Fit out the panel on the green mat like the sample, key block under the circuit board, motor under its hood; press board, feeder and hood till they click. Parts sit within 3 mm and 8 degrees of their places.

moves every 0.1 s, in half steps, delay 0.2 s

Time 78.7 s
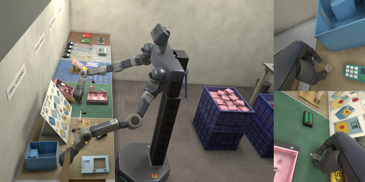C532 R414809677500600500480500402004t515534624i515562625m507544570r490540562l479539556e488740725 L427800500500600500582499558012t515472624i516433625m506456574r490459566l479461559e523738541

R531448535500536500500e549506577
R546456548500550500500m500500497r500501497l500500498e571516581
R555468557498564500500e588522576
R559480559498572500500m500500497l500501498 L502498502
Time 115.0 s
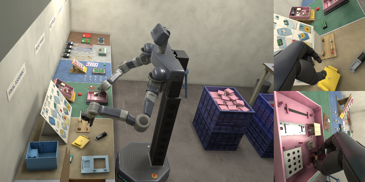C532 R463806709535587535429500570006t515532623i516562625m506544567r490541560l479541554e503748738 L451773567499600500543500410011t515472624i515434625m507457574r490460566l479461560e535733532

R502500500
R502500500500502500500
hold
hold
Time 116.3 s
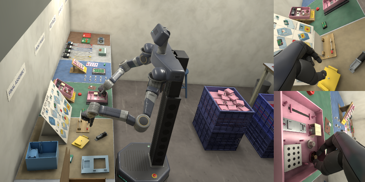C532 R463805709527589537419501559003t515534623i516559625m507545566r490542559l478541553e505746743 L451773567499600500543500410011t515472624i515434625m507457574r490460566l479461560e535733532

hold
R502500500500500500500t500501500i500498500r500500501
Ri500499500m500500501r500500501l500499501
Rm500500502r500500502
Rl500499502
R502500502t500500501m500500502r500500502
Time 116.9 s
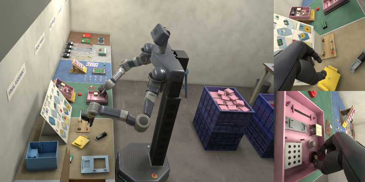C532 R463805708526589538417500556002t515534624i516559625m507543569r490541561l478540555e506745744 L451773567499600500543500410011t515472624i515434625m507457574r490460566l479461560e535733532

Rm500500502
Rr500499502l501500501
Rm500500502
Rl500500501
Rl500500501
Rt501505498i501495499
Rt501507498i501493499m500500497r500501498l500501498
Rt501507498i501493498r500500497l501501498
Ri501493498m500500497r500500497l501501498
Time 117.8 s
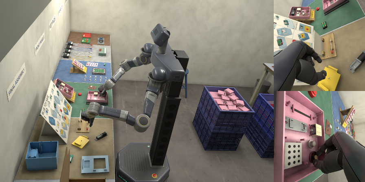C532 R463805709526589537417500556001t515535624i516559625m507543572r490540564l479539558e506745744 L451773567499600500543500410011t515472624i515434625m507457574r490460566l479461560e535733532

Rt501507498i501492497m500500497r500500497l501501498
Rm500500497l500500498
Rt502508497i502491497m500500497r500501497l500500498
Rt502509497m500500497l500500498
Rr500501498l500501498
Rt501510497i501489496m500501498r500501498l500501498
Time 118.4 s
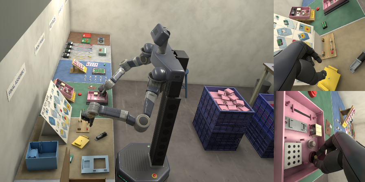C532 R463805709526589538417500556000t515535624i516558625m507544566r490541559l479541553e506745744 L451773567499600500543500410011t515472624i515434625m507457574r490460566l479461560e535733532

R502502500t501511497i501488496
R502502500500504500500t502513496i502486495m500501499r499501499
R502500502500512500500t502512497i502488496
R500502502500520500500t502513496i502486495
R500502502500528500500r500501499e492508481
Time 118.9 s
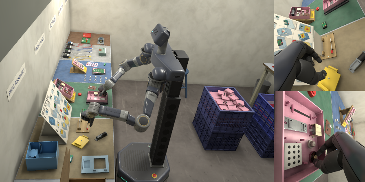C532 R463805709526589537419500558001t514536624i516558625m507545563r490542556l478542551e506746744 L451773567499600500543500410011t515472624i515434625m507457574r490460566l479461560e535733532

R502502502500532500500
R502502504500534500500
R500502504500534500500e490508479
R500502504498532500500e475490488
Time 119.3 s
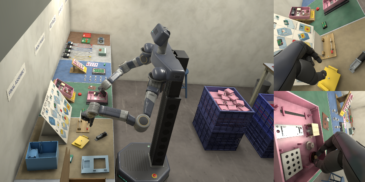C532 R463805709534589531433500574000t513536624i516558625m507545563r490543556l478542551e504748740 L451773567499600500543500410011t515472624i515434625m507457574r490460566l479461560e535733532

R502500502498528500500e466474495
R502500502500524500500e470472495
R500502502500518500500e478480494
R502500502500512500500t503511496i502488495
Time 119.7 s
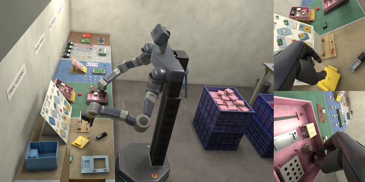C532 R463805709539589522451500587000t513536624i516558625m507545563r490543556l478542551e500746737 L451773567499600500543500410011t515472624i515434625m507457574r490460566l479461560e535733532

Rt503513496i502487495
Rt503510497i502489496m500500499
Rt503509497i502490496
Rt503510497i502489496
Rt503512496i502487495
Rt503513496
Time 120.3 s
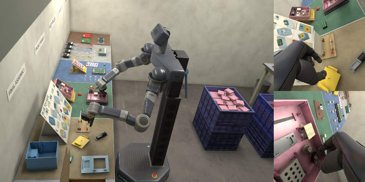C532 R463805709541589519457500590000t513536624i516558625m507545563r490543556l478542551e498744737 L451773567499600500543500410011t515472624i515434625m507457574r490460566l479461560e535733532

Rt503510497i502488496
Rt503509497i502490497m499500501r500500501
Rt502503499i501496499m499500504r500499502l501499503
Rt502497500i500502500m499499509r500498505l501498507
Rt501495501i499505500m500499506r500498509l500498505
Rt502494501i499505500
R500502502500502500500i499505500m500500502l500500502
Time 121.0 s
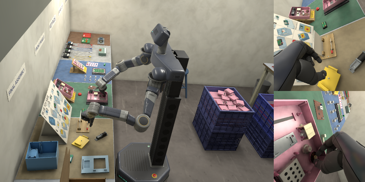C532 R463805709541589519457500590001t514535624i516559625m506544568r490541560l479540555e498744737 L451773567499600500543500410011t515472624i515434625m507457574r490460566l479461560e535733532

Rt500499500i499504500m500500502r500500502
R502500502i499504501m500500502
R500486502500494500500i499504501m500500502l501500501e489482507
R494462503498486502500m500500502e480458518
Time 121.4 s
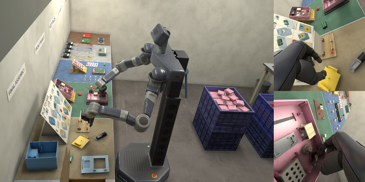C532 R463806709541589519458500591007t515530625i515562625m506544572r490541566l478540558e497744737 L451773567499600500543500410011t515472624i515434625m507457574r490460566l479461560e535733532

R482448504498470504500i499500500m500500502e473434528
R471448508495450506500i500498500l500500501e475420536
R463460511495434506500e490426543
R459472512493428505500e510438549
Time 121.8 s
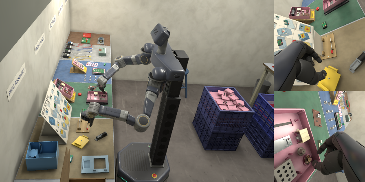C532 R460798710536590525443500582008t515531624i515565626m506544574r490541566l479539559e494735740 L451773567499600500543500410011t515472624i515434625m507457574r490460566l479461560e535733532

R457482512492426505500e527448555
R457490514492424505500e541458556
R457494514492424503500
R459496514490424503500
